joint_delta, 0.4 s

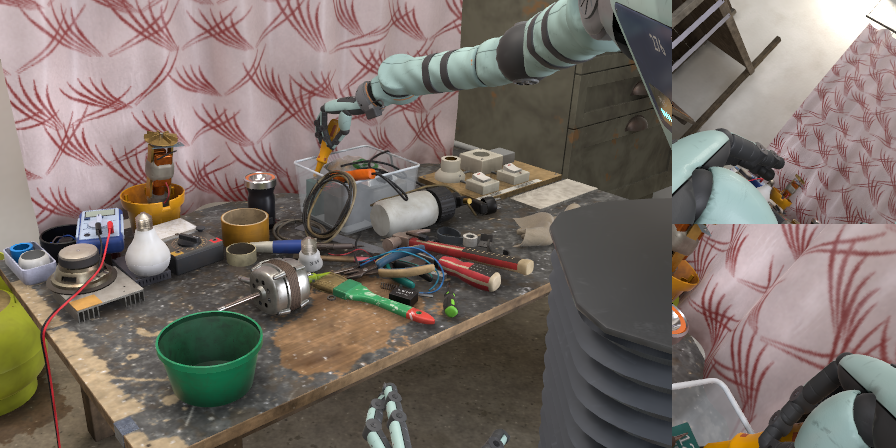R joints 32 70 1 40 117 -29 -36, 583 -739 141, 30 -9 -95, 88 -35 31, 4, tips 10 27 104, 17 32 99, 2 57 108. L joints 16 56 -47 106 2 58 73, 360 121 163, -14 -98 12, -96 10 -27, 81, tips 13 10 103, 18 -89 104, 3 -89 105. Torso joints 17. Camera 384 619 550, 12 -91 -39, -99 -13 0

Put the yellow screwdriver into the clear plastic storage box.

R502497499500496505499496t508526490i500496498m503470483
